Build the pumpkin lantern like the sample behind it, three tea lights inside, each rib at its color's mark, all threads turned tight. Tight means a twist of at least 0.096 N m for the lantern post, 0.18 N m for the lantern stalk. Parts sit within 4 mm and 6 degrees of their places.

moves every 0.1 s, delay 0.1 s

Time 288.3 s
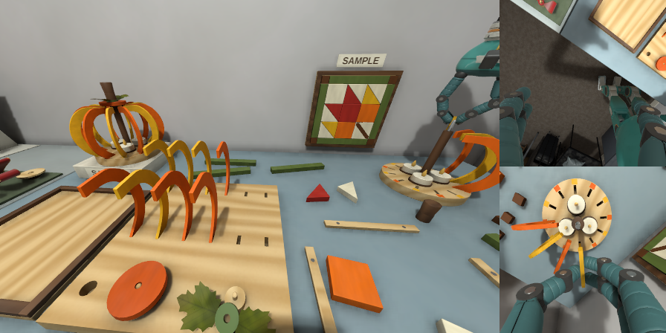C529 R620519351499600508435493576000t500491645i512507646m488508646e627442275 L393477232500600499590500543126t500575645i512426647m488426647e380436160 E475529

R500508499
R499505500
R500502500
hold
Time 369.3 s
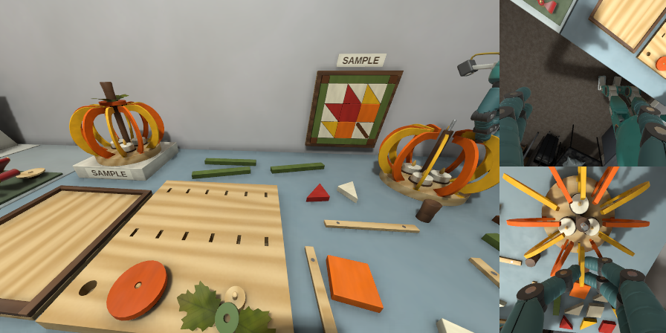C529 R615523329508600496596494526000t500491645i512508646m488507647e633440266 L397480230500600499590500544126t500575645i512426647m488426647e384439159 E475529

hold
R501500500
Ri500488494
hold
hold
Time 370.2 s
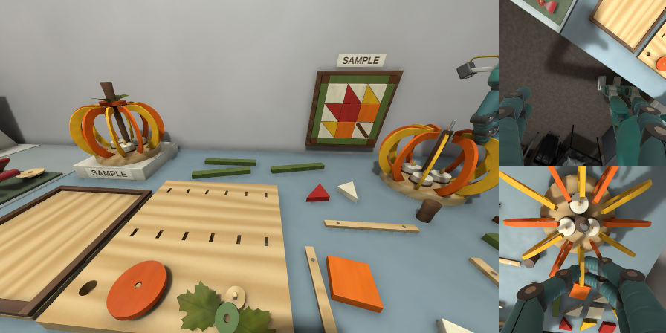C529 R615525329508600496596494526000t500491645i512508646m488507647e633440266 L397480231500600499590500544126t500575645i512426647m488426647e384439159 E475529

hold
hold
R500503499
hold
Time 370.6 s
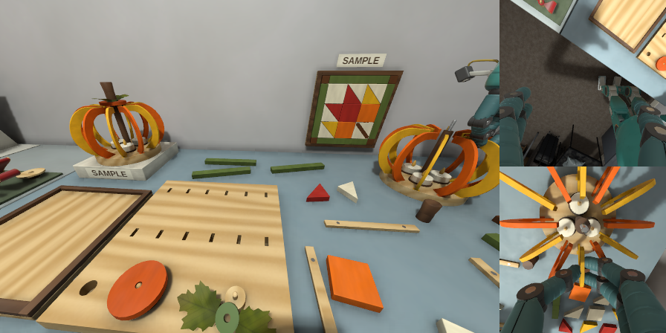C529 R615526328508600496597494525000t500491645i512508646m488507646e632440265 L396480232500600499591500542126t500575645i512426647m488426647e382439161 E475529

R500502499t500511495i500491496m500491496
R500501499t500504499i500497499m500497499
R500500499t500499500i500501500m500501500
R500498500t500498500i500502500m500502500
R500494500t500497500i500503500m500503500
R500485500t500496500i500504500m500503500
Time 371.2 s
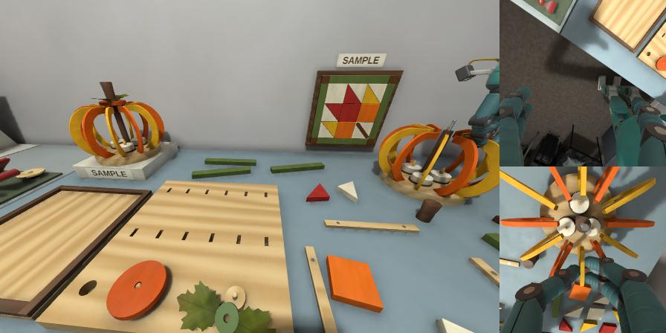C529 R615524329508600496596494526004t500488645i512511646m488509647e633440266 L397480231500600499590500544126t500575645i512426647m488426647e384439159 E475529

R500478500i500503500
R501483500t500498500m500504500
Ri500501500
Ri500501500
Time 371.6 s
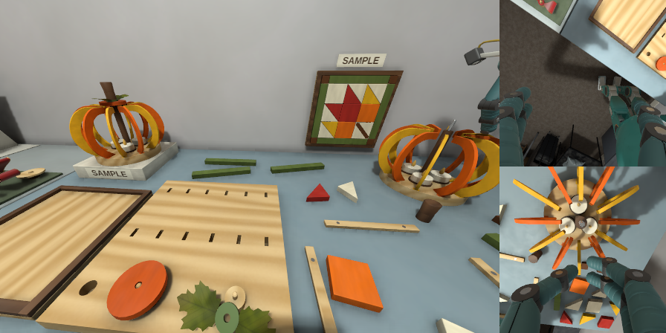C529 R614518326508600496597494524011t500485645i512513646m488513647e631439261 L394480232500600500591500542126t500575645i512426647m488426647e381439161 E475529

hold
Rt500499500
hold
hold
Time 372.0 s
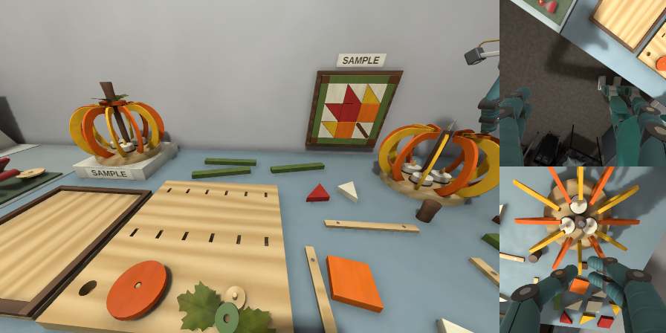C529 R615518329508600496596494526012t500485645i512514646m488514647e633439264 L397480230500600499590500544126t500575645i512426647m488426647e384439159 E475529

hold
R491493497500498500500t500493500i500508500m500508500
R480487493500495501500t500484500i500516500m500516500
R464491489500492501500t500477500i500523500m500523500
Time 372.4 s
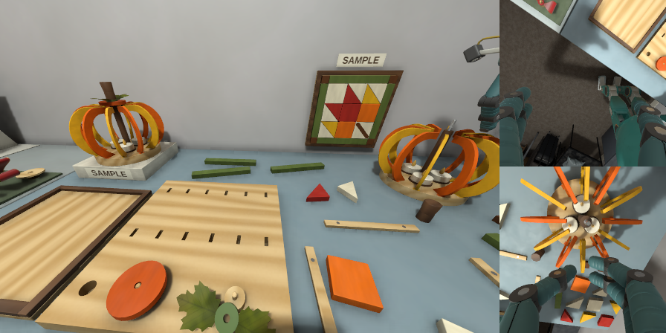C529 R611515327507600496595494530024t500478646i512520646m488520647e633438263 L397480230500600499590500544126t500575645i512426647m488426647e384439159 E475529

R451500484500489501500t500474500i500527500m500527500
R443507482500486501500t500479500i500522500m500522500
R441510481500486501500m500514499
R441511480500486501500
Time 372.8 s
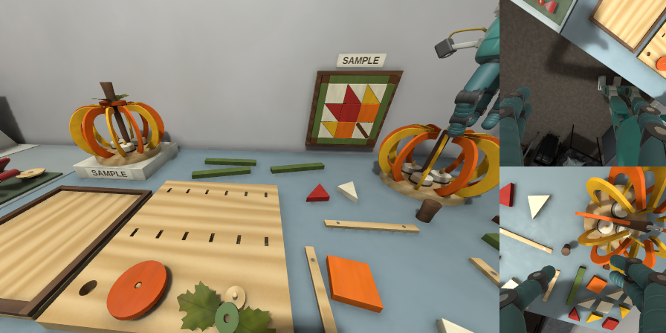C529 R587518318507600498589494546077t500452646i512547647m488547647e630440266 L394480232500600499591500542126t500575645i512426647m488426647e380439161 E475529

R440510480500486502500
R441510481500486502500m500501500
R440510481500486502500
R440510480500486502500e473515544
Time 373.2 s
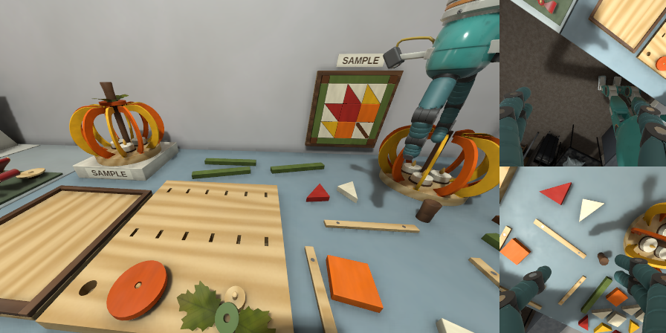C529 R561522309506600500577496563081t500450646i512549647m488549647e624447281 L394480232500600499591500542126t500575645i512426647m488426647e380439161 E475529

R440510479500485501500e464516547
R440510480500485501500
R441512479499486502500
R442511479500486502500
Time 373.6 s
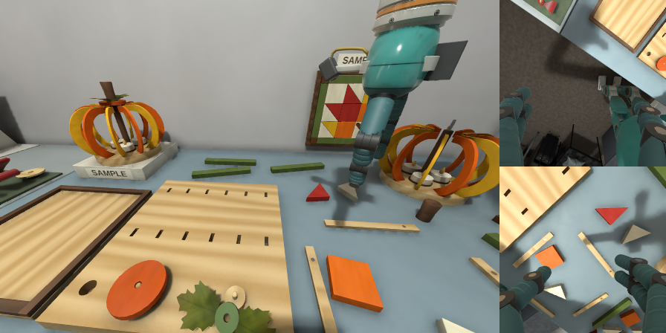C529 R535527301504600500562497579082t500450646i512549647m488549647e605455302 L394480232500600499591500542126t500575645i512426647m488426647e380439161 E475529

R441511479500486501500
R441511479499486501500e435518528
R441512478499486502500e434516521
R442512478500486502500e434516514
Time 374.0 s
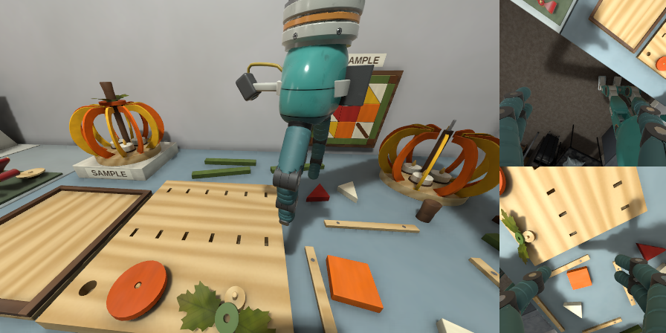C529 R510531293503600501542498591082t500450646i512549647m488549647e578463316 L397479231500600500590500544126t500575645i512426647m488426647e384439159 E475529

R442512478500486502500e434516507
R441510478500486502500
R442511477499486501500
R445513479499486501500
